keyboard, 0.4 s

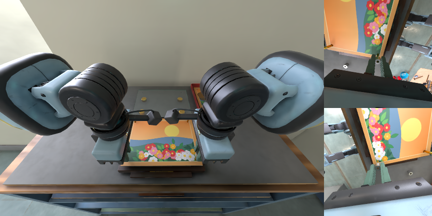R 104 314 145, 1 100 0, -1 0 100, 15. L -101 315 144, -2 100 1, -1 0 -100, 15. Base. Head 0 44. Camera 400, 0 69 72, 100 0 0

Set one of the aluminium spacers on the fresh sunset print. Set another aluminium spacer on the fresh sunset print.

R> f4 x5 L> f3 x5
